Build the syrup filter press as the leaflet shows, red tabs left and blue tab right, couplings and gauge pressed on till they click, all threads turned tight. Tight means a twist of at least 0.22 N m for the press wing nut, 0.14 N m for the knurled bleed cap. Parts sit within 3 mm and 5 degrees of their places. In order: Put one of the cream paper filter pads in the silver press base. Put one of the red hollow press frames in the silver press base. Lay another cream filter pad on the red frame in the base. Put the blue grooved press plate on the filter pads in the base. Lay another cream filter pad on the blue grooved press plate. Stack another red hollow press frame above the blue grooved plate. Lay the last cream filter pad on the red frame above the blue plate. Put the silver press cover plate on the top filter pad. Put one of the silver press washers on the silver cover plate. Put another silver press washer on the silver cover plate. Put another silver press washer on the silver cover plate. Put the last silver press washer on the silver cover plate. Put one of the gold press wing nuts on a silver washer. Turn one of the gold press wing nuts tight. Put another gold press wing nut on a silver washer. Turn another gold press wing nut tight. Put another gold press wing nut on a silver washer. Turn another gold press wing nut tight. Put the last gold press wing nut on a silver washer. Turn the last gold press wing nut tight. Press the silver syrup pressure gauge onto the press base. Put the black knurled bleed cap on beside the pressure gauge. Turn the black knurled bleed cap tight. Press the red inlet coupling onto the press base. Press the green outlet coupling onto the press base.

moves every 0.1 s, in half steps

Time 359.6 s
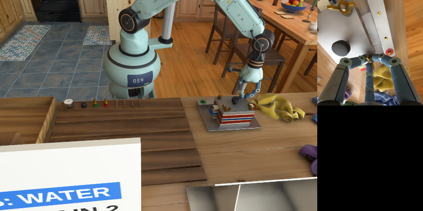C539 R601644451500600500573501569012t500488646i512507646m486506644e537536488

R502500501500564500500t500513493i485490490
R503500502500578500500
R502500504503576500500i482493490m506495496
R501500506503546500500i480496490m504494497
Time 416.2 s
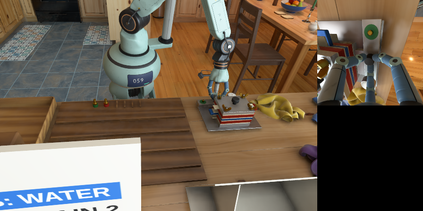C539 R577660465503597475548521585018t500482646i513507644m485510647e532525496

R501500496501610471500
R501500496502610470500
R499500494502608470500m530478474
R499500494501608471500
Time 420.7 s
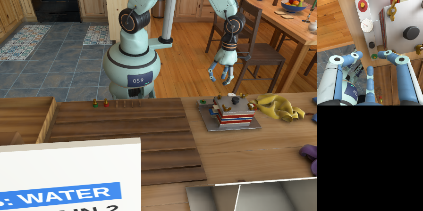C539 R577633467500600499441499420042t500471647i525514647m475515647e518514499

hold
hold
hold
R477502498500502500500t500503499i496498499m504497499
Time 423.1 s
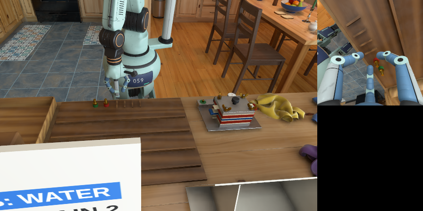C539 R457650458501600500421501439036t500474646i522513646m478513646e472507490

R414518493500504503500
R440518494500504503500
R465518494
R485512497
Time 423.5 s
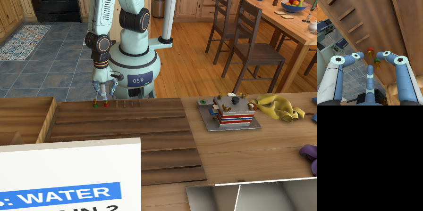C539 R445654457501600500420501440036t500474646i522513646m478513646e464511485

hold
R500500500
hold
R498504499
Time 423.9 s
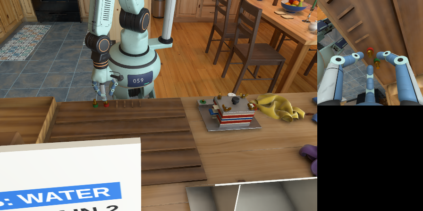C539 R445654457500600500420500440036t500474646i522513646m478513646e464511484

R497516500
R499528502
R499530502
R500526500
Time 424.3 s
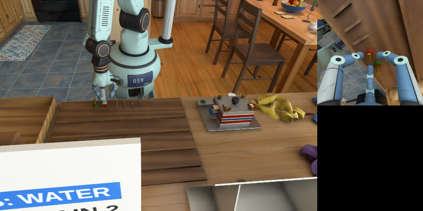C539 R445660457500600500420500440036t500474646i522513646m478513646e462514480

R500516500
hold
hold
hold
Rt500504500i497498500m504498500
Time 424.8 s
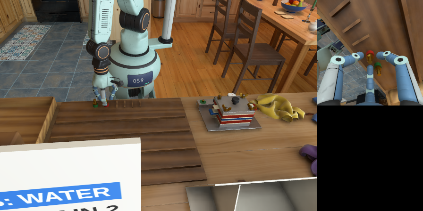C539 R445661457500600500420500440036t500474646i522513646m478513646e461515478

hold
Rt500504500m504498500
Rt500504500i497498500m504498500
Rt500504500i497498500m504498500
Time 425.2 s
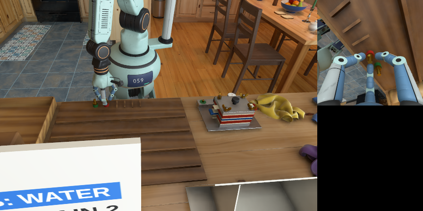C539 R445661457500600500420500440026t500480646i519511646m482510646e461515478

Rt500504500i497498500m504498500
Rt500504500i497498500m504498500
Rt500504500i497498500m504498500
Rt500504500i497498500m504497500
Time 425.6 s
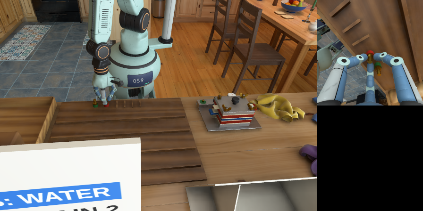C539 R445661457500600500420500440016t500485646i515509646m487508647e461515478

Rt500504500i497498500m504497500
Rt500504500i496498500m504497500
Rt500504500m504498500
Rt500499500i496498500m505497500
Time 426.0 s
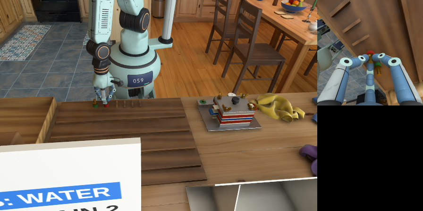C539 R445661457500600500420500440009t500488647i512507647m490506647e461515478

Rt500501500i499500500m502499499
Rt500505498i495497497m506496496
Rt500509496i491495494m510494493
Rt500510495i488493493m512493492
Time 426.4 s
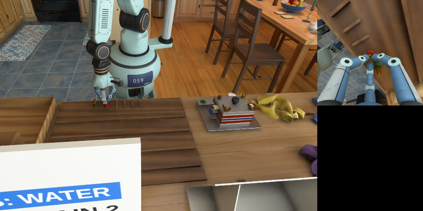C539 R445661457500600500420500440006t500489646i511506646m492504646e461515478

hold
R500488500
R500468500
R506448502m511494494
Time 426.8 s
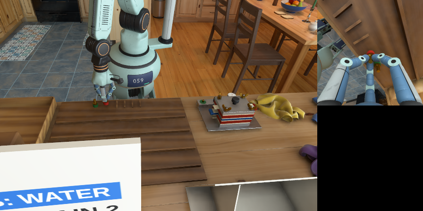C539 R445656457500600500420500440006t500489646i511506646m492504646e463513481

R516432502
R543436501
R580454505
R606472507
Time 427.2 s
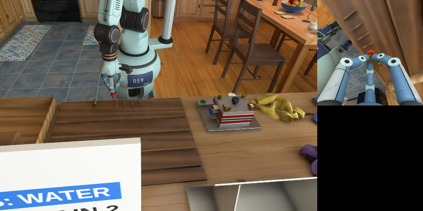C539 R457644458499600500420499440006t500489646i511506646m492504646e472505494

R617478508501502498500
R619482509
R620482507
R622482509
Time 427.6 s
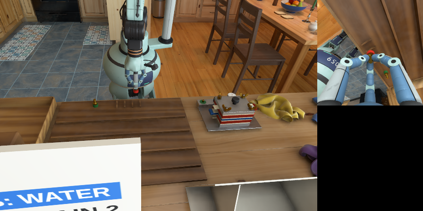C539 R483640460499600500419499441006t500489646i511506646m492504646e481502502

R622482509
R620482507500502497500
R622482509
R622482509
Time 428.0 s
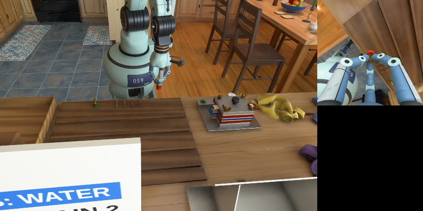C539 R509636462499600499419499442006t500489646i511506646m492504646e486502506

R622482509502502497500i489492493
R622482509
R620482507
R620482507
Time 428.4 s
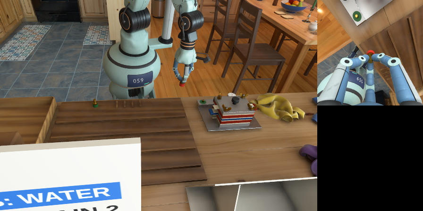C539 R536632463499600500418499442006t500489646i512506646m492504646e494503504

R622482509
R622484509
R622488509501502498500
R622492509
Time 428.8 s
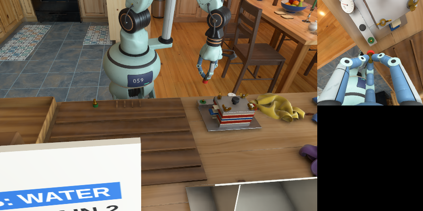C539 R562628465499600500418499443006t500489646i512506646m492504646e506508501

R622496509
R620500507
R622502509
R622502509500502497500m509494494
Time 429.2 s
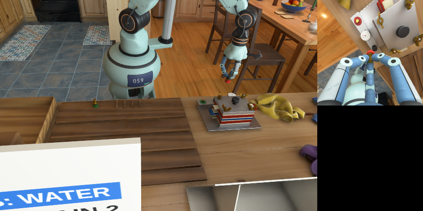C539 R588628467499600500417499444006t500489646i512506646m492504646e521516499

R620500507
R606510507
R583530505501500498500
R552548503
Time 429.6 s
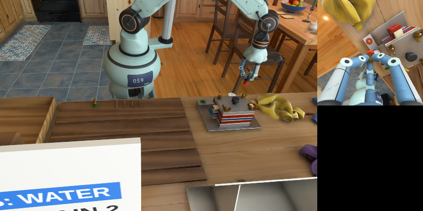C539 R609632469499600500417499444006t500489646i512506646m492504646e536529498

R522558501
R504562501
R498562499
R498554499t501508496i491494495m507495496
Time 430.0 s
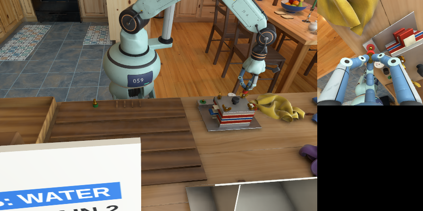C539 R611645469499600500417500444006t500489646i512506646m492504646e542536496

R500546500t501507496i492495495m506496496
R500530500i493495496m505496497
R498514499
Rt501507497i492495496
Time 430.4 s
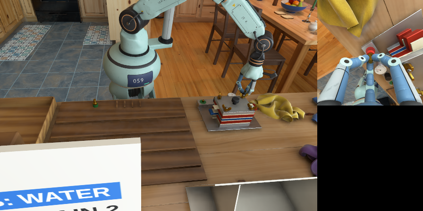C539 R611651469500600500417500444006t500489646i512506646m492504646e544539495

hold
hold
R499506502
R498514503
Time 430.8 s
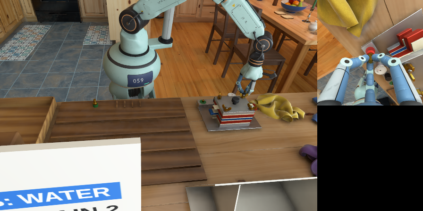C539 R610652469500600500417500444006t500489646i512506646m492504646e544539495

R499516502
R500514500
hold
hold
Rt501508496i490493495m508495496
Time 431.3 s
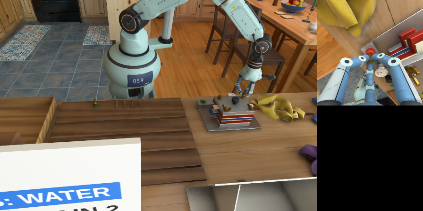C539 R610654469500600500417500444006t500489646i512506646m492504646e545540495

Rt501509495i489492494m509495495
R499504502t501511494i487491492m512493493
R499508502t501516491i481488487m518490488
R500514500t501516490i481487486m518489487
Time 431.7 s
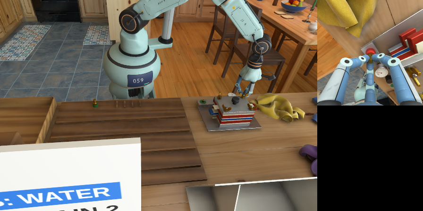C539 R610654469500600500417500444005t500490646i511506646m493504646e545540495

R500520500t501516490
R500526500t501516491
R499530502
R497534500t500515492i480489488m519489487
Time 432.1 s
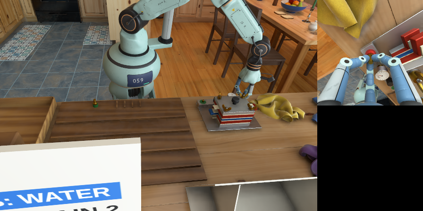C539 R610656469501600500417500444004t500490645i511506645m493504645e546542494

R500526500
hold
hold
R500514500
R500502500
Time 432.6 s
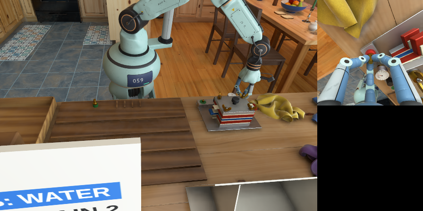C539 R610656469500600500417500444005t500490645i511506645m493504645e545542494

R500498500
R500496500
R500494500
Rt500513493i483491489m516491488
Rt500515492i481489488m518490487
Rt500515491i480489486m519489485
Rt500512494i484491491m515492490
Rt500504498i494497497m505497497
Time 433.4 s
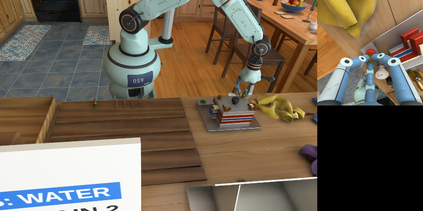C539 R610656469500600500417500444005t500489646i511506646m493504646e545541494

Rt500499500i501501500m499501500
Rt500497500i503502500m497501500
Rt500495500i504502500m496502500
R500500500t500485500i512507500m485509500
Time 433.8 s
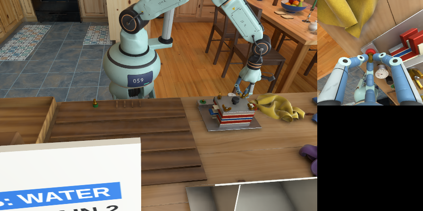C539 R610655469500600500417500444014t500485646i515508646m489506646e545541494

Rt500488500i509505500m487508500
Rt500492500i506504500
hold
hold
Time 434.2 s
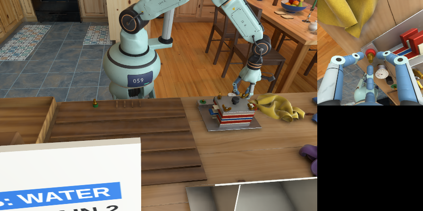C539 R610655469500600500417500444036t500474646i523513646m477513646e545541494

R500496500
R500474500
R500448500
R494422501
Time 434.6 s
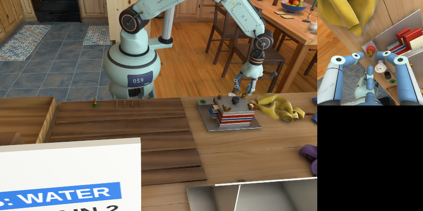C539 R610647469500600500417500444036t500474646i523513646m477513646e543538495

R487406501
R456428496
R421460493
R394482490
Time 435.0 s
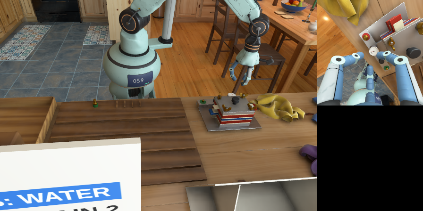C539 R598634468501600500417500444036t500474646i523513646m477513646e533526497

R378494491
R371500491
R372500490499498502500
R374504491
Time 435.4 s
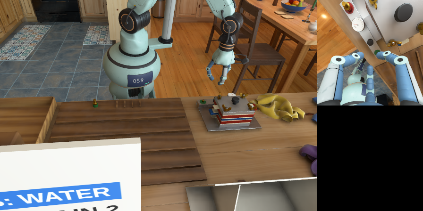C539 R570634466501600500418500443036t500474646i523513646m477513646e516514498

R374508491
R372512490
R375514489
R375516489502498501500
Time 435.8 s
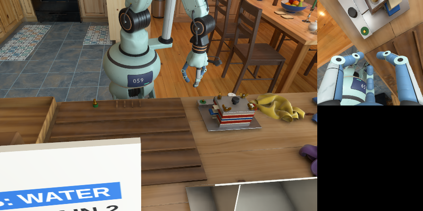C539 R543636464501600500418501443036t500474646i523513646m477513646e502507500

R377518490
R372518490
R375518489
R375518489
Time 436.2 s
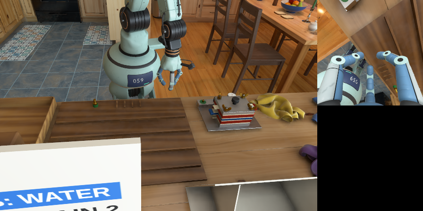C539 R515641462501600501418501442036t500474646i523513646m477513646e492504501

R375518489498498503500
R374518491
R372518490
R373518488
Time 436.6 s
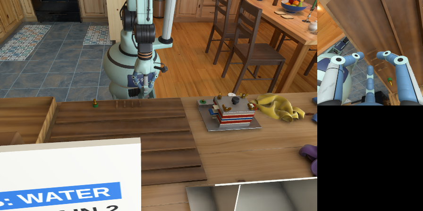C539 R487644460501600500419501442036t500474646i523513646m477513646e484504499

R373518488500498503500
R371518488
R371520488
R373520488
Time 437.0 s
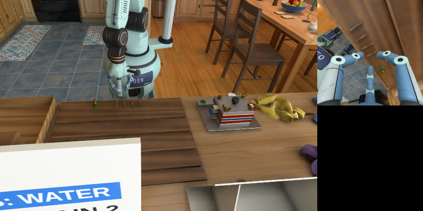C539 R459648458501600500419501441036t500474646i523513646m477513646e474506492

R374518486
R387518490499498502500
R403518492
R429520493
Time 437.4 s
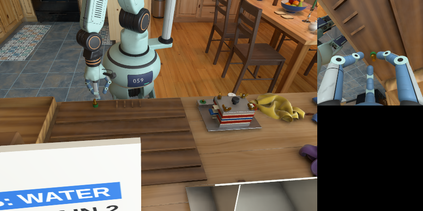C539 R436652456502600500420501440036t500474646i523513646m477513646e461510486

R457520494
R479512495
R494504498500500503500
hold
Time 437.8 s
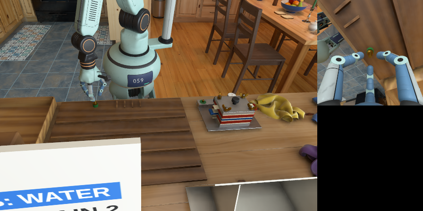C539 R433654456500600500420500440036t500474646i523513646m477513646e457513483

hold
R498516499
R497530500
R497532500
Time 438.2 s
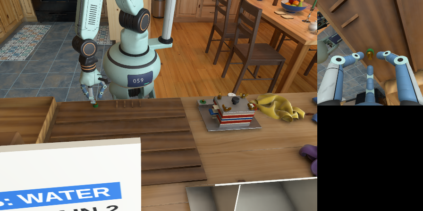C539 R432658456500600500420500440036t500474646i523513646m477513646e456515481

R500526500
R500514500
hold
R500500500
hold
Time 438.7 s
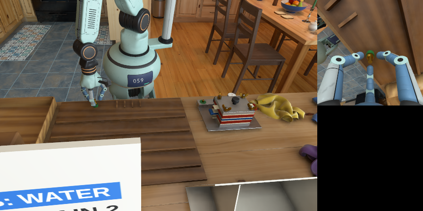C539 R432661456500600500420500440036t500474646i523513646m477513646e454517478

Rt500504500i496498500m503498500
hold
Rt500504500m503498500
Rt500504500i496498500m504498500
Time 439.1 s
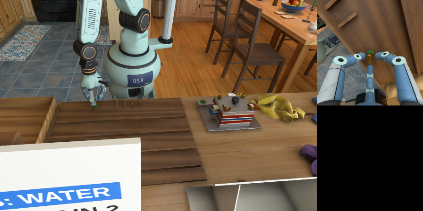C539 R432661456500600500420500440029t500479646i519511646m480511646e454517478

Rt500504500i496498500
Rt500504500i496498500m504498500
Rt500504500i496498500m504498500
Rt500504500i496497500
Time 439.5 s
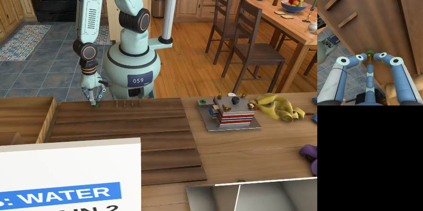C539 R432661456500600500420500440019t500484646i515509646m484509646e454517478

Rt500504500i496497500m504498500
Rt500504500i496497500m504498500
Rt500504500i496498500m504498500
Rt500504500i496498500m504498500
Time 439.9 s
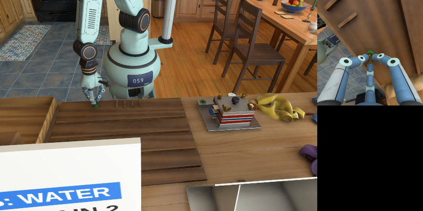C539 R432661456500600500420500440010t500488647i511507647m488507646e454517478

Rt500499500i500500499m504498500
Ri501500499m502499500
Rt500505498i494496497m504497498
Rt500509496i489494495m508495495
